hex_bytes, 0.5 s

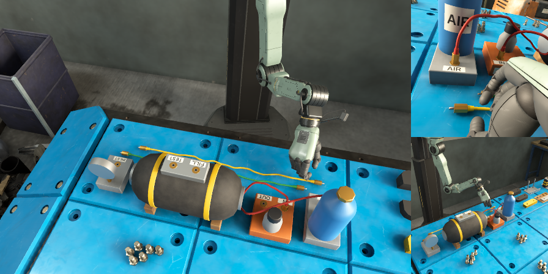R 335 961 566, 28 92 -27, -62 -4 -79, 12, tips 22 34 129, 23 78 130, 8 53 90, -14 48 80. Base. Camera 1790, -2 80 60, 100 3 0

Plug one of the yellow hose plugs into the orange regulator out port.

8AD85D9A5800800800E67800800800800800800800800800800800800800800800
